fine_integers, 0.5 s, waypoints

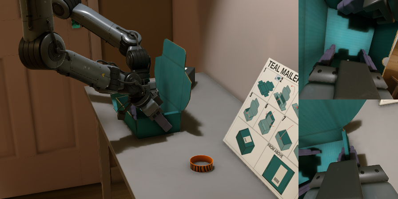R 421 -135 31, 59 2 -81, 3 -100 0, 14. L 389 -18 19, 1 -36 -93, -100 -4 0, 79. Base. Camera -63 -1580 706, 27 90 -36, 95 -30 -4
42058,-13497,3123,-29713,-457,-9763,1414,38931,-1815,1912,20616,-19802,3823,7949,0,0,0

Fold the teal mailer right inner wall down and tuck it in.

41835,-13463,2354,-29708,-529,-9741,1251,38855,-1746,1715,20591,-19782,3781,7999,1,-5,-2
